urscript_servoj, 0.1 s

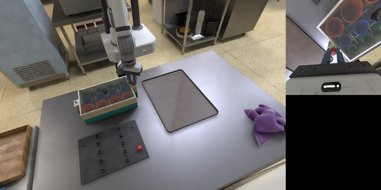R joints 9 24 131 0 25 28, 442 -57 111, 0 0 -100, -60 -80 0, 19. Torso joints 493. Base. Camera 990 -162 649, -62 17 -76, 35 93 -7
servoj([0.1498, 0.4147, 2.2928, 0.0021, 0.4311, 0.4962])
rq_move(212)
set_torso([0.493])
set_base([0.000, 0.000, 0.0000])

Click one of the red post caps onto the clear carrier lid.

servoj([0.1498, 0.4307, 2.2934, 0.0024, 0.4146, 0.4960])
rq_move(237)
